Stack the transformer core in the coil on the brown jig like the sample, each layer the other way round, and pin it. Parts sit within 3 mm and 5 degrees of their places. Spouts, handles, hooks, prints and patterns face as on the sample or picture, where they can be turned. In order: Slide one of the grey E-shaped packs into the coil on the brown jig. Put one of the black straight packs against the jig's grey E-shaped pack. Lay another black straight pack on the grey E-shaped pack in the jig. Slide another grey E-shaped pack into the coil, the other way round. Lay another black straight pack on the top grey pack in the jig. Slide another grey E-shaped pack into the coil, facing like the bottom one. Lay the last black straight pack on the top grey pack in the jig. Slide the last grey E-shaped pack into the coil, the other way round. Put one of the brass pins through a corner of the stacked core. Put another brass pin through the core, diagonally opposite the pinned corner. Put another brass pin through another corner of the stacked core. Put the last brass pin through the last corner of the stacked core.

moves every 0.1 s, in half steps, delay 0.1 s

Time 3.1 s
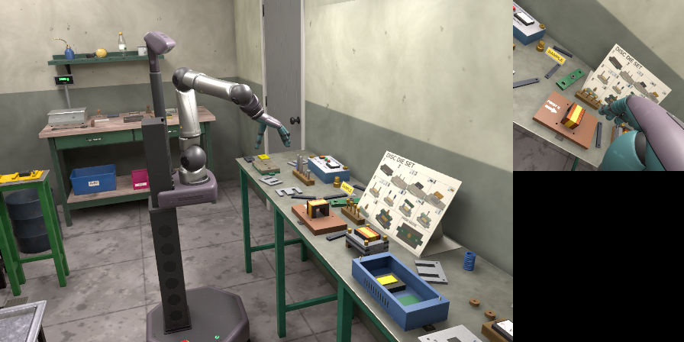C520 R512604628500600500597500525096t515488623i521606624m504606625r487607622l472604602e423543678

hold
R498496500
R498486500e500486500
R498468500e500468500
R500450500e500452500
R500436500e500444500
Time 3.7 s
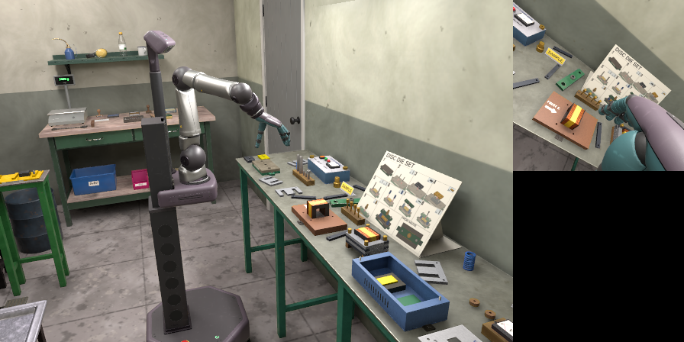C520 R512602628500600500597500525096t515488623i521606624m504606625r487607622l472604602e423541678

R500432500e500442500
R498432498e500442500
R498436498e500442500
R498440498e500442500
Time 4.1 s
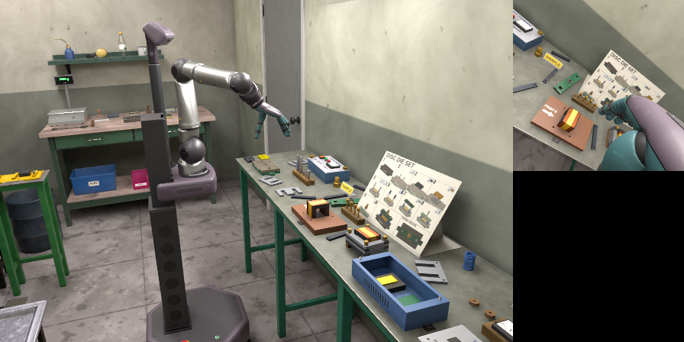C520 R512593628500600500597500525096t515488623i521606624m504606625r487607622l472604602e423533678

R500442500e500442500
R500442500e500442500
R500444500e500442500
R500444500e500442500
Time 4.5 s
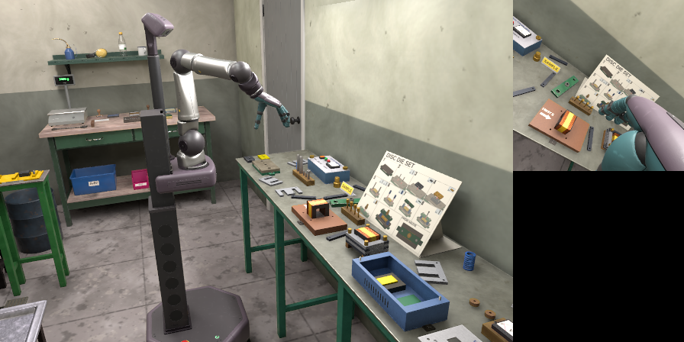C520 R512583628500600500597500525096t515488623i521606624m504606625r487607622l472604602e423524678

R498444500e500442500
R498450500e500442500
R498462500e502450500
hold
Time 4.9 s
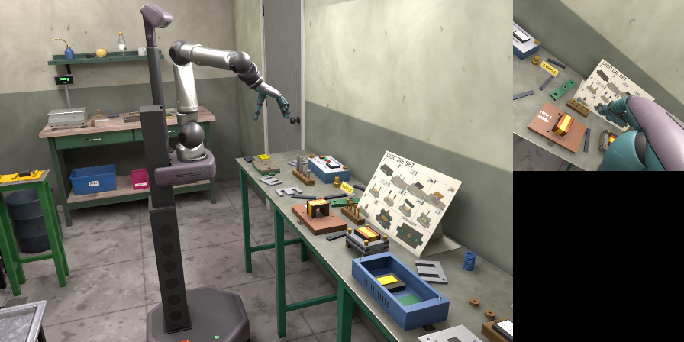C520 R512575628500600500597500525096t515488623i521606624m504606625r487607622l472604602e423515678

hold
hold
hold
hold
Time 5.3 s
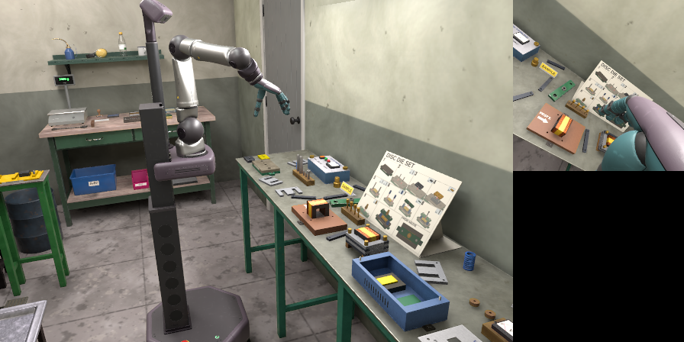C520 R512572628500600500597500525096t515488623i521606624m504606625r487607622l472604602e423511678

hold
Rt500498499i500503498m500501499
Rt500491496i500511495m500507497r500504498l500501499
Rt498484491i500518489m500511493r500511493l499507495
Rt500482487i500522484m500518487r500515490l499511492
Rt502485487i500511490r500515489l498518484
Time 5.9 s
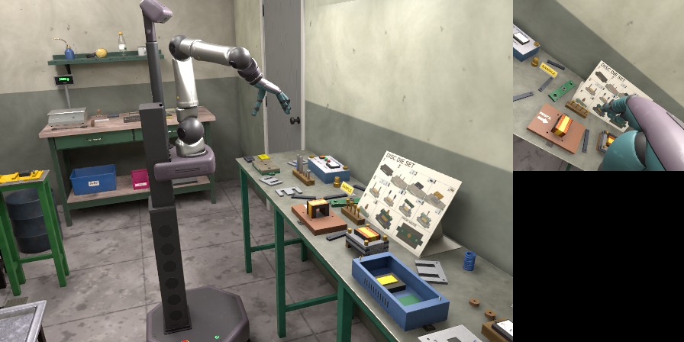C520 R512572628500600500597500525096t514479619i521615620m504613622r487611619l472605602e423511678

Rt500491492i500508493m500511492
Ri500504496m500506495r500508493l499508492
Rt499499499m500504497r500506495
Rl499504495
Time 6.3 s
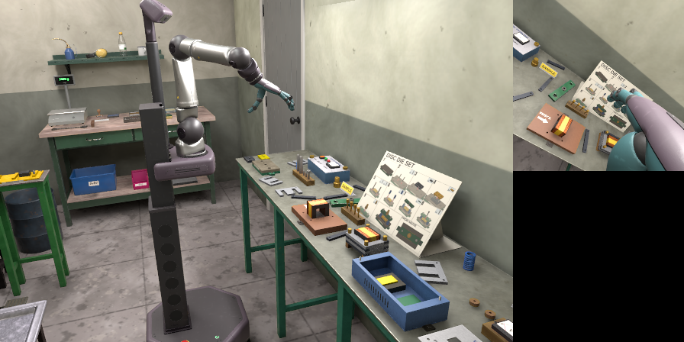C520 R512572628500600500597500525096t515464607i521629608m504629610r487627607l471620589e423511678

Rl499503496 B501497500
B504490500
B507480500
B511471500
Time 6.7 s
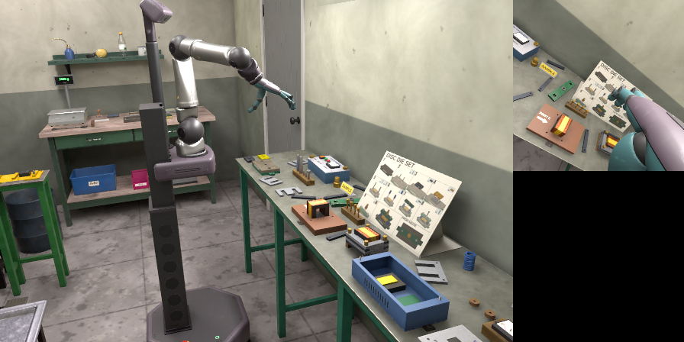C520 R512572628500600500597500525096t515464607i521630606m504630608r487631604l470623586e424511677

R504502492 B514463500
B516456500
B518449500
B520444500
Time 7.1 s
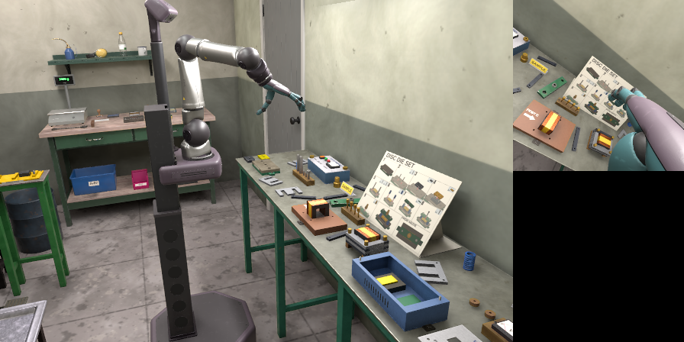C520 R522572614500600500597500525096t515464607i521630606m504630608r487631604l470623586e433511664

B522439500
B523436500
B524434500
B524434500
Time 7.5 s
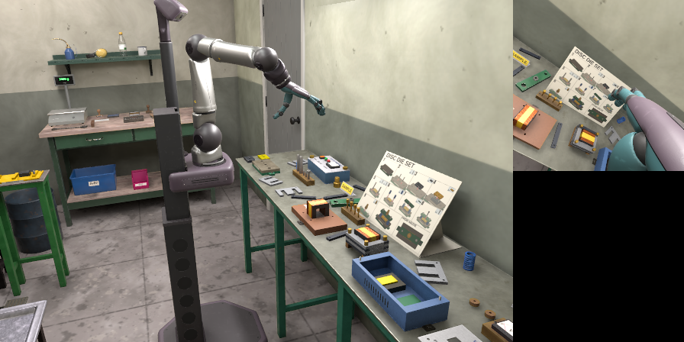C520 R537572592500600500597500525096t515464607i521630606m504630608r487631604l470623586e448511642

B524434500
B524435501
B523438501
B521442500
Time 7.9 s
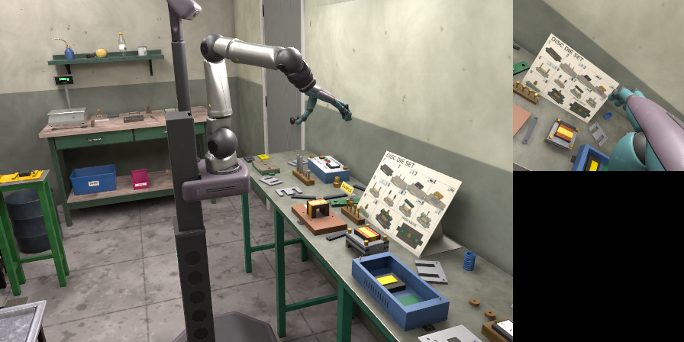C520 R554572567500600500597500525096t515464607i521630606m504630608r487631604l470623586e465511617

B519447500
B517453500
B515461500
B512468500
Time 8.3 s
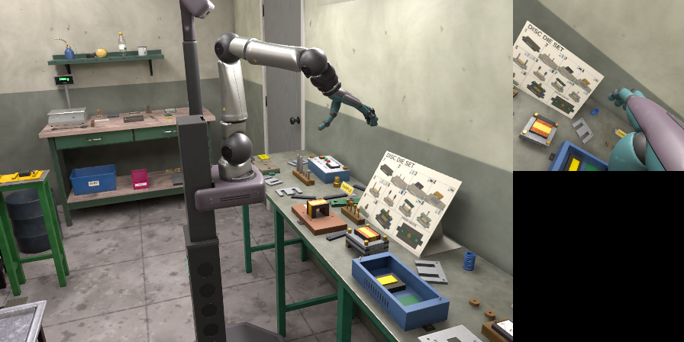C520 R568572546500600500597500525096t515464607i521630606m504630608r487631604l470623586e479511597

B508476500
B505485500
hold
hold
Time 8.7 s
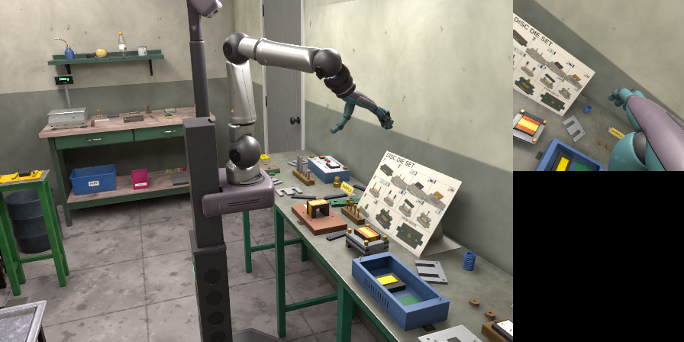C520 R575572537500600500597500525096t515464607i521630606m504630608r487631604l470623586e486511587

hold
hold
hold
hold
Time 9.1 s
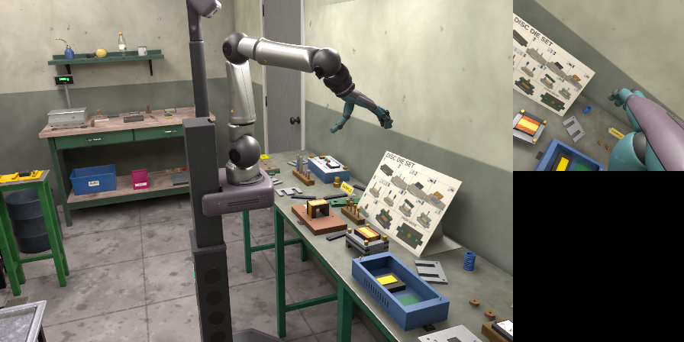C520 R574572538500600500597500525096t515464607i521630606m504630608r487631604l470623586e486511587

hold
hold
R510500497500510500500t500504504i500494506m500494505r500494505l502494507
R520500497500520500500t500512510i500488511m500488510r500488510l502488511
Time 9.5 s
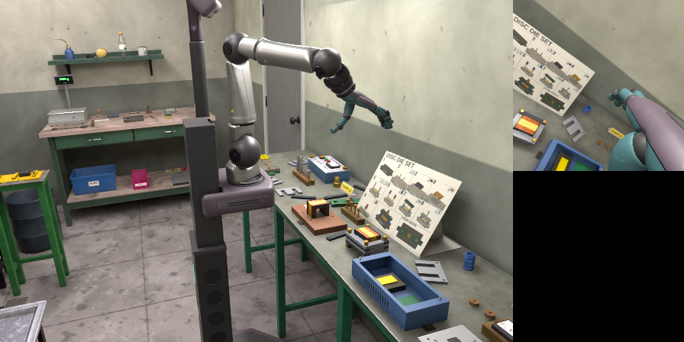C520 R575572537500600500597500525096t515464607i521630607m504630609r487631604l470623586e486511587

R536500494500534500500i500487510m500488510r500488510l501488511
R546498492500544500500t501509507i500485510m500487509r500488509l500489509
R552498491500550498500t501506503i500485508m500487507r500488508l500487508
R554498491500552498500t500504502i500486507m500487506r500487506
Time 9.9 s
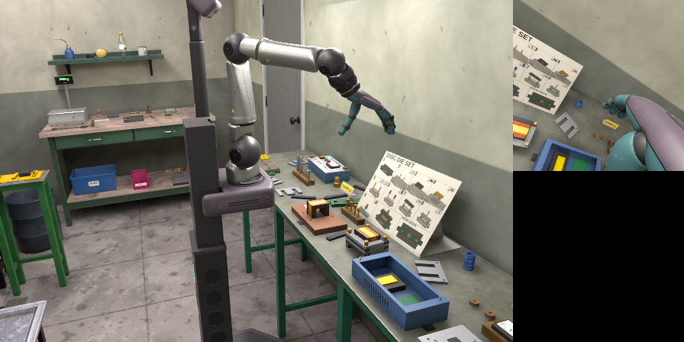C520 R580572536499600500600501507096t515477617i521614620m504614621r487615617l472606601e486511587

R556498491500552498500t500504502i500487504m500488503r500487503
R556498491500552498500t500506503i500490501m500489501r500488501
R556498491500554498500t500508504m500495500r500494500
R556500491500554498500t500512504m500496500r500496500
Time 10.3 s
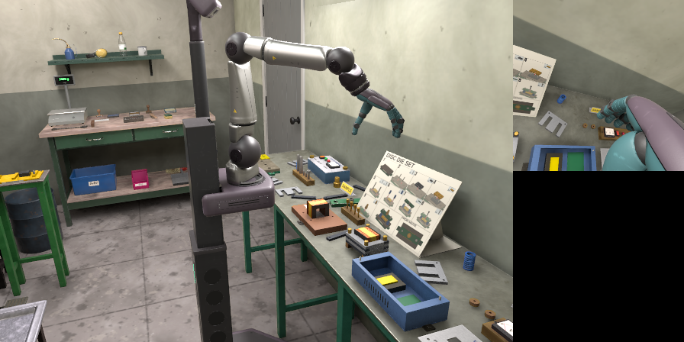C520 R588572535500600500598500479096t515484621i521597625m504599625r487599621l472598606e488511586

R556500491500554498500t500511503
R556498493500554498500t500509501
R556498491500554498500t500504501i500499501
R556498491500554498500t500502500i500500501
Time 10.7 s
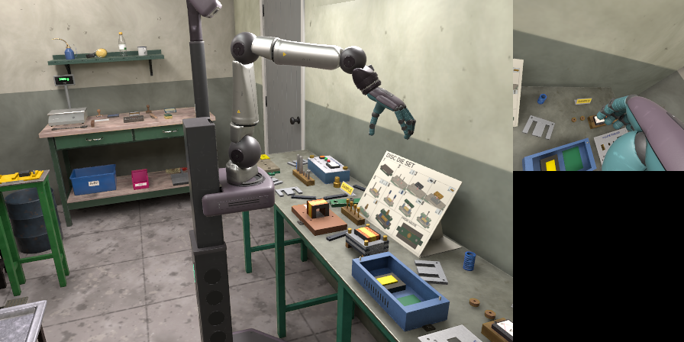C520 R597572533500600500588500452085t515496624i521596625m504597625r487597621l472597606e492511584

R556500491500554498500
R556500491500554498500
R556498491500554498500
R556498491500554498500
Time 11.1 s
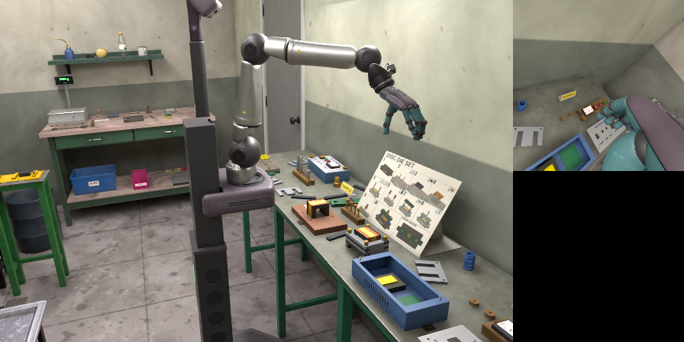C520 R606572532501600501571500429084t515498624i521596626m504596625r487597621l472597606e500512581

R556498491500554498500
R554500491500554498500
R554500491498554498500
R554500491498554498500
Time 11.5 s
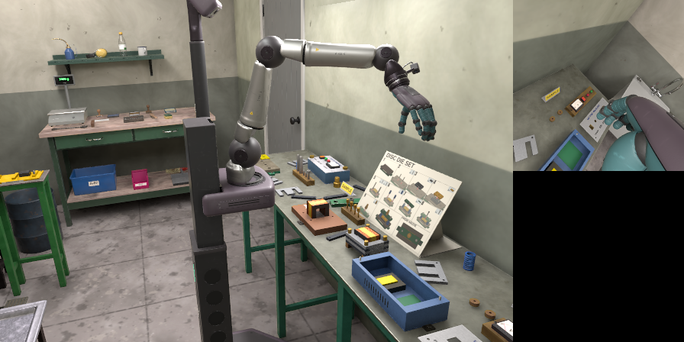C520 R615572531502600500548500412084t515498624i521596626m504596625r487597621l472597606e512515580

R554498491498554498500
R554498491500554498500
R554498491500554498500
R554500491500554500500
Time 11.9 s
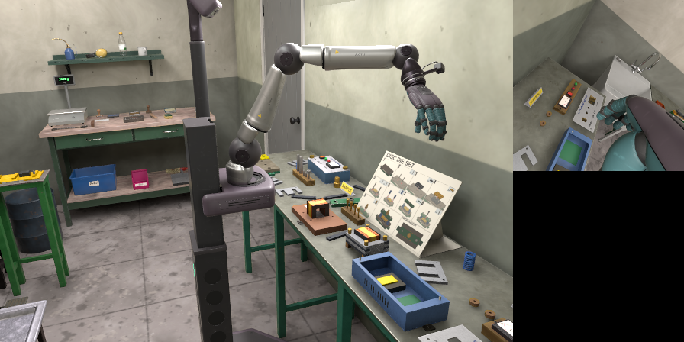C520 R624572529502600499521499402084t515498624i521596626m504596625r487597621l472597606e526520580

R554510491500552500500
R552526491498552500500
R544564494498544500500
R532604496498534500500
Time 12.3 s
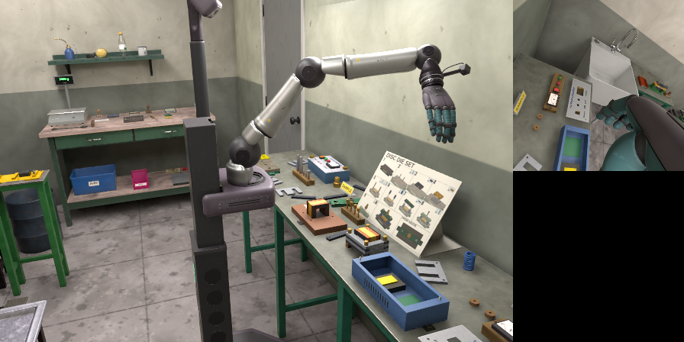C520 R632574527502600498492498400084t515498624i521596626m504596625r487597621l472597606e543531579

R518634499500520500500
R508648500e522524499
R500654500
R498656500
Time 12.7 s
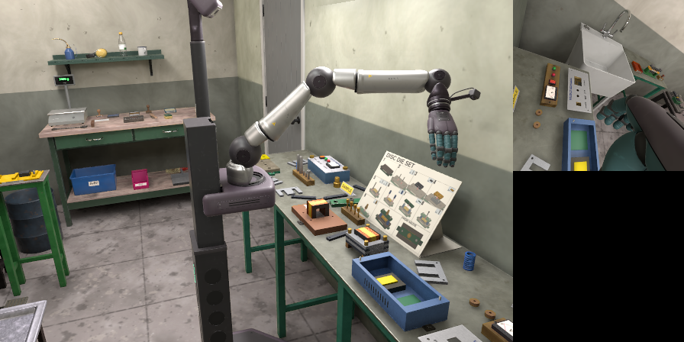C520 R636594527502600498481498402084t515498624i521596626m504596625r487597621l472597606e552540579

R496658500
R496656500500500498500
R496658500
R496656500
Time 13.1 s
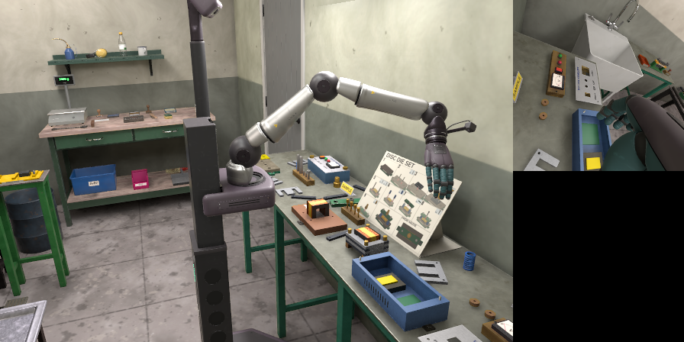C520 R636619527502600498480498402084t515498624i521596626m504596625r487597621l472597606e555543579

R496656500
R496656500e542566496
R496656500e544574494
R498656500e544582494
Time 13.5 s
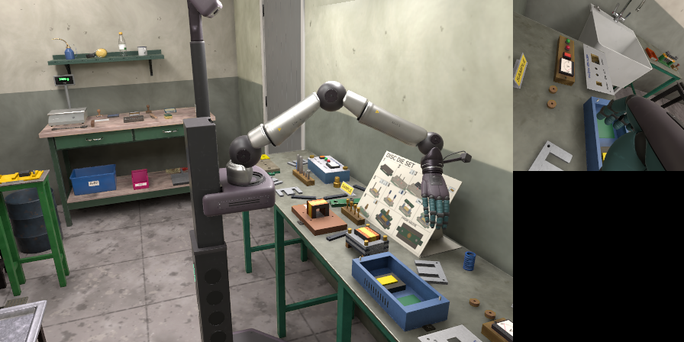C520 R636643527502600498480498402084t515498624i521596626m504596625r487597621l472597606e561551580

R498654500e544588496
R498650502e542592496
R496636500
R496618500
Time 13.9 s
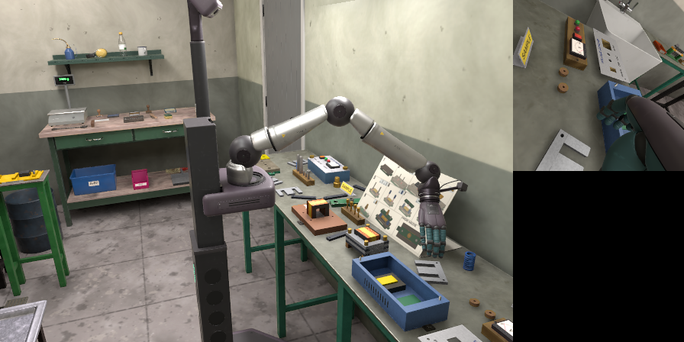C520 R636667527502600498480498402084t515498624i521596626m504596625r487597621l472597606e567564579

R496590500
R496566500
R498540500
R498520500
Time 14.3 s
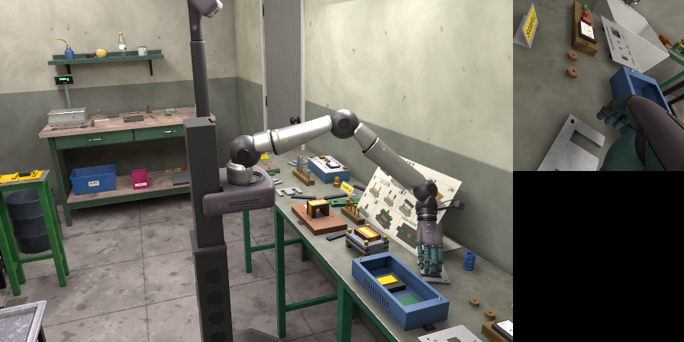C520 R636681527502600498480498402084t515498624i521596626m504596625r487597621l472597606e571575579

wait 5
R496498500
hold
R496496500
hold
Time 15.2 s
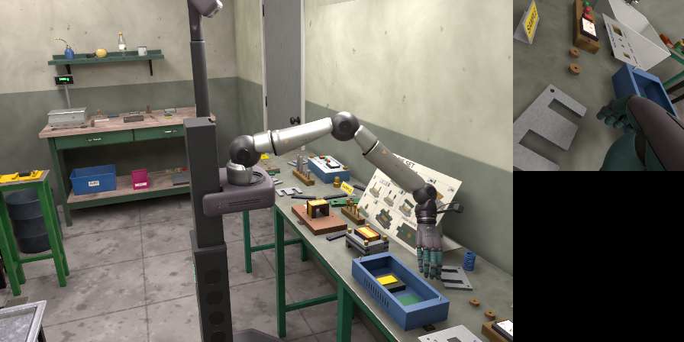C520 R636683527502600498480498402084t515498624i521596626m504596625r487597621l472597606e572577579

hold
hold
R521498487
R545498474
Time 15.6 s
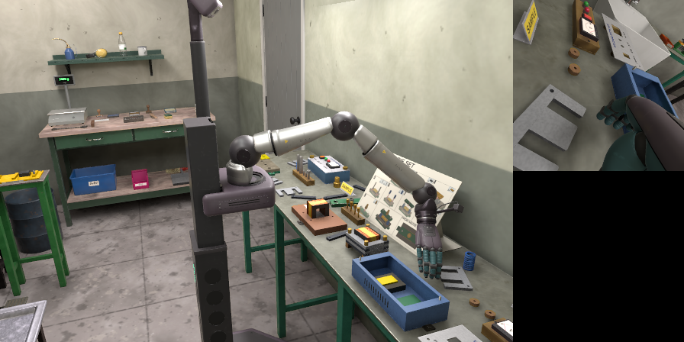C520 R636683527502600498480498402084t515498624i521596626m504596625r487597621l472597606e571577579

R564500461
R572500456500498500500
R562500461
R549498469
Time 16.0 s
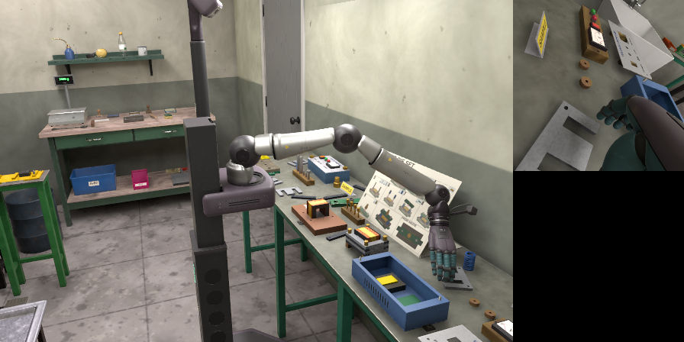C520 R645683521502600498481498402084t515498624i521596626m504596625r487597621l472597606e573586574

R529498482
hold
hold
hold
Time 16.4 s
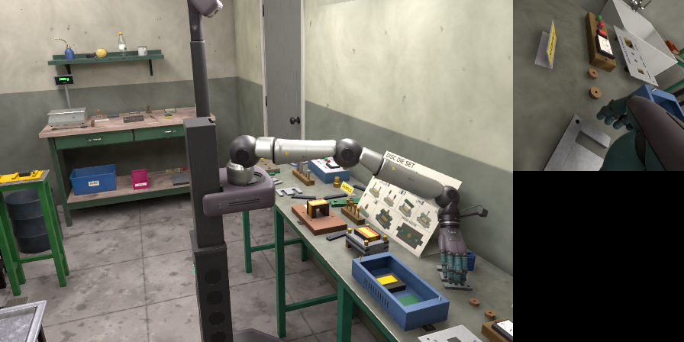C520 R651683518502600498481498402084t515498624i521596626m504596625r487597621l472597606e573598570

hold
hold
R498512500
R496526500
R496536500
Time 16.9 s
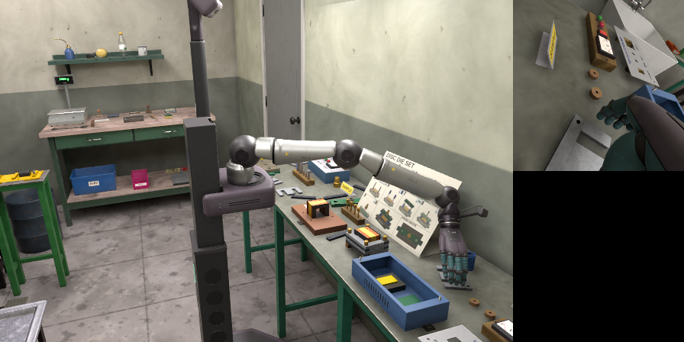C520 R651684518502600498481498402084t515498624i521596626m504596625r487597621l472597606e573599570

R496536500
hold
R496512500
hold
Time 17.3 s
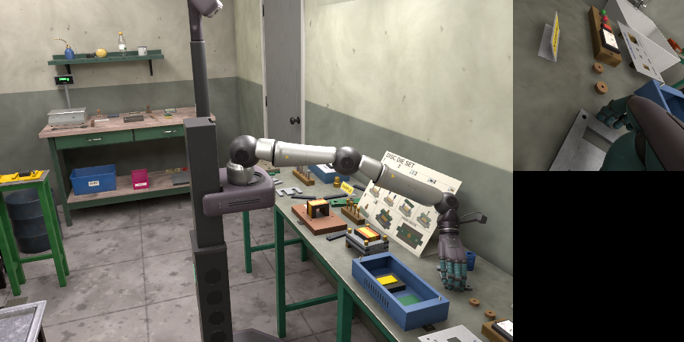C520 R651689518502600498481498402084t515498624i521596626m504596625r487597621l472597606e572604569

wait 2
Rt500506500i500497499m500495500r500494500l500496502
hold
Rt500506500i500496500m500495500r500494500l500496502
Rt499500500i500494500m500499500r500499500l500496502
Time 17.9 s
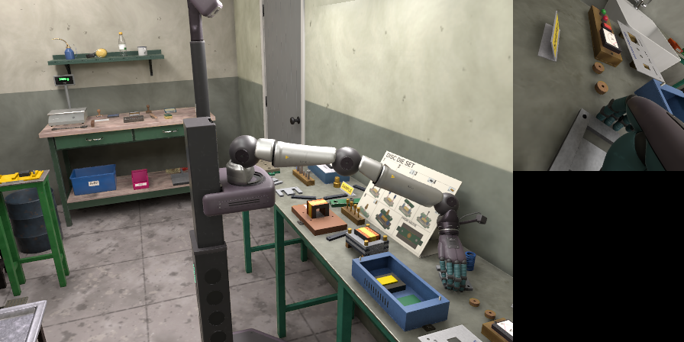C520 R651689518502600498481498402078t515500624i521593625m504593625r487592621l472594607e572605569

Ri500494500l500496501
Rt500509501i500497500m500498500r500498500
Rt501524500i500493501m500495500r500497500
Rt502536498i500486501m500492500r500495500l500502499
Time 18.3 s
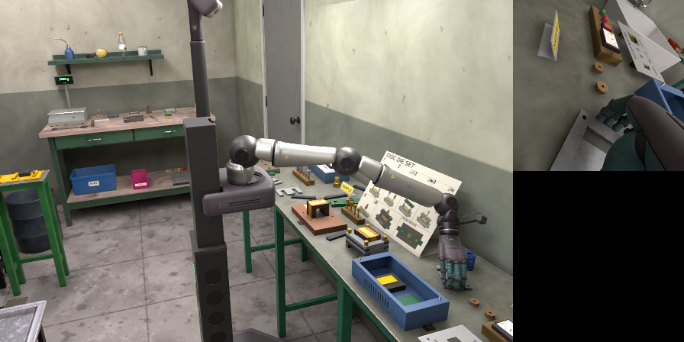C520 R651689518502600498481498402078t515499624i521590625m504592625r487591621l473587610e572605569

Rt502537496i500483500m500491499
Rr500494500
Rl499503499
Ri499482500
hold
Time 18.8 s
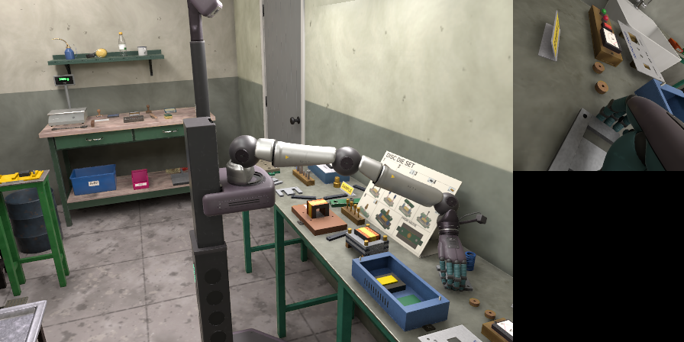C520 R651689518502600498481498402074t516502624i521591625m504592625r487591621l473585610e572605569

hold
R498480500
R498458500
R498422500
R498386500t500534497m501490500
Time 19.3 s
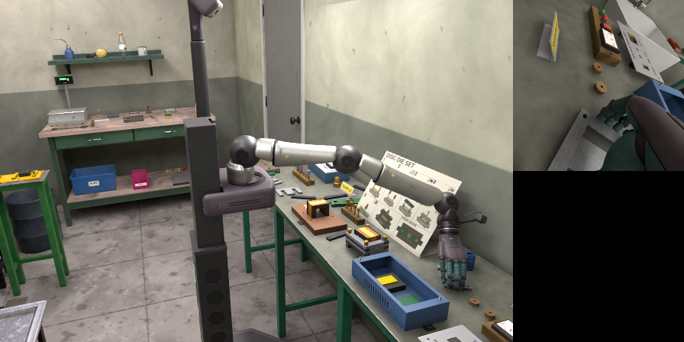C520 R650688518502600498481498402074t516503625i520592625m504592625r487591621l473585610e573603569

R490368499
R478364495
R455392490
R437428483t499534496r501494501e474384501
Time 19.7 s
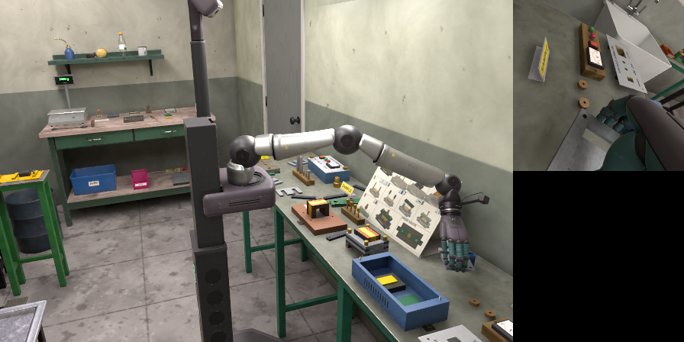C520 R649669517502600497481498402074t516503625i520592625m504592625r487591621l473585610e572586571

R433462483
R441482485
R462490492
hold
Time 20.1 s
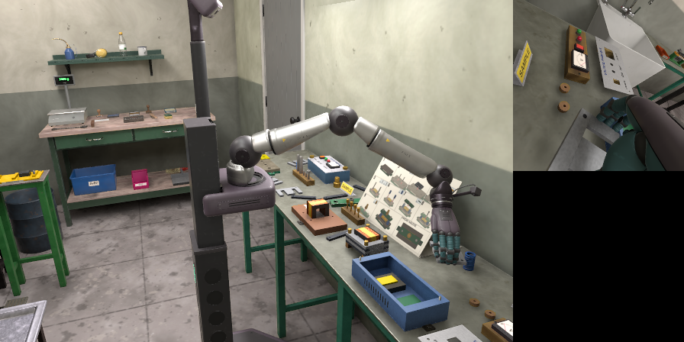C520 R640664515502600497481498402074t516503625i520592625m504592626r487591622l473585610e569571572

R490492499
hold
hold
hold
hold
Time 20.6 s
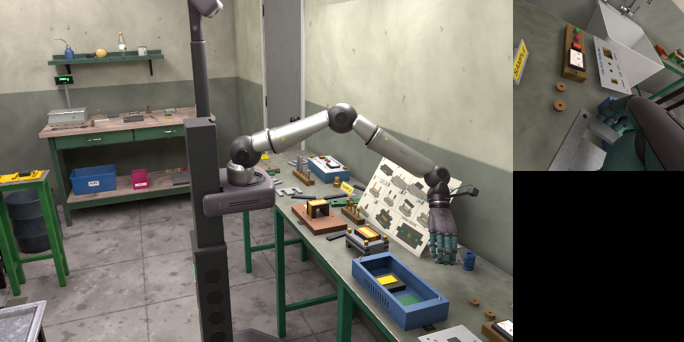C520 R639663514502600497481498402074t516503625i521592625m504592626r487592622l473585610e568568572

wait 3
R498492502
hold
hold
B500502500
B499509500
B498518500
Rt498534496i500481500m500490499r501495500 B496528500
